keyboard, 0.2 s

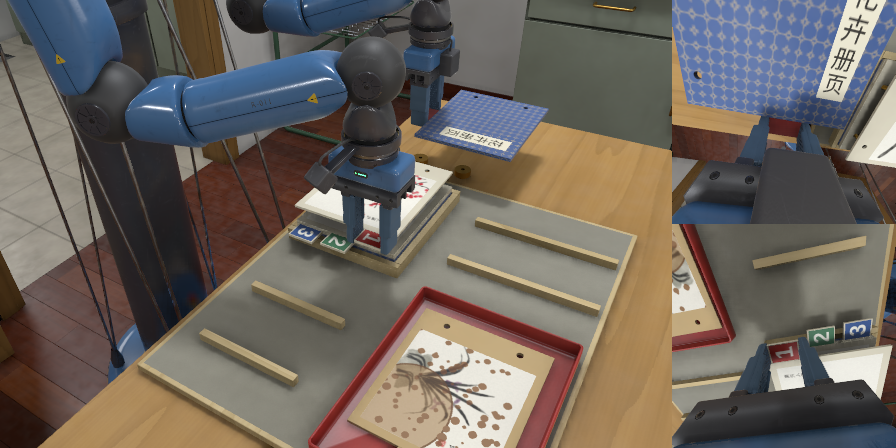R 29 485 622, 0 100 0, -85 0 53, 39. L 136 470 940, 0 100 0, -53 0 -85, 39. Base. Camera 558, -2 60 80, 100 4 0

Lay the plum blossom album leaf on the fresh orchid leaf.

R> f1 x10 L> x10
